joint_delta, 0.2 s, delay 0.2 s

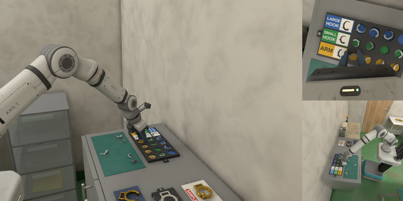R joints -39 52 80 -7 25 -165, 632 447 25, 34 21 -92, 49 -87 -1, 27. Torso joints 565. Base. Camera 449 -590 599, 20 92 -34, 98 -20 2

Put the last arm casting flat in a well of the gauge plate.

R500502500500499500507
